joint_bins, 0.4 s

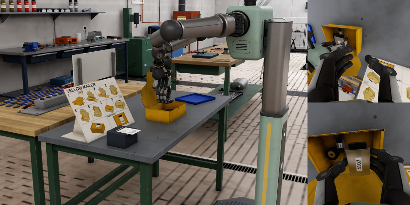R joints 79 -4 -103 65 -74 -5 68, 526 64 126, 0 0 -100, -2 100 0, 51, tips 0 -34 144, 23 34 146, 0 34 146, -23 34 146. L joints 85 63 -100 117 -55 -3 51, 489 210 226, 17 -37 -91, 3 93 -37, 30, tips 0 25 145, 23 -22 146, 0 -23 147, -23 -23 147. Torso joints 876. Base. Camera -503 2035 661, 48 -85 -24, -87 -49 0

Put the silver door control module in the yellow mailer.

111 117 109 102 151 129 116 72 128 128 128 128 128 128 128 128 128 128 128 128 128 128 128 128 128 128 128 60 128 128 128 128 128 128 128 128 128 128 128 128 128 128 128 128
